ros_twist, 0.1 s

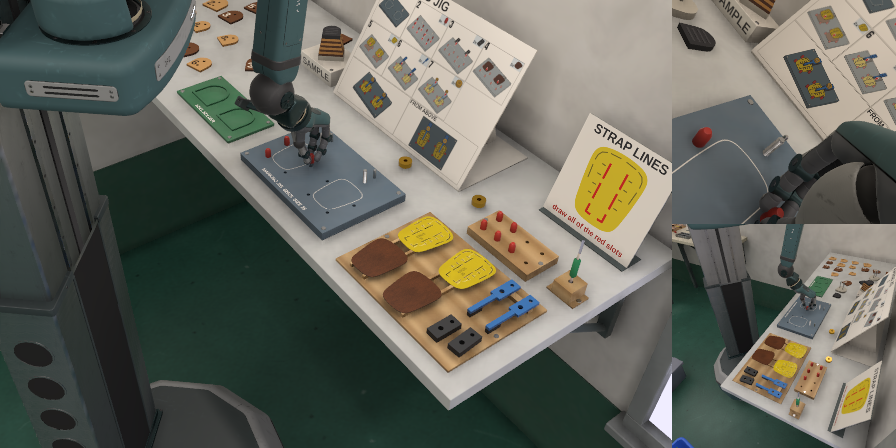R 288 352 865, 0 0 -100, 57 82 0, 3, tips 15 37 124, 24 55 126, 6 55 125. Base. Camera 444 -887 1823, -6 74 -67, 100 10 2

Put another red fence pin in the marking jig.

twist: {linear: {x: -0.001, y: 0.002, z: -0.027}, angular: {x: 0.00, y: 0.00, z: 0.00}}
gripper: {position: 0.000}
thumb: {thumb_x: 0.000, thumb_y: 0.000, thumb_z: 0.000}
index: {index_x: 0.000, index_y: 0.000, index_z: 0.000}
middle: {middle_x: 0.000, middle_y: 0.000, middle_z: 0.000}
cmd_vel: {linear: {x: 0.000, y: 0.000}, angular: {z: 0.00}}
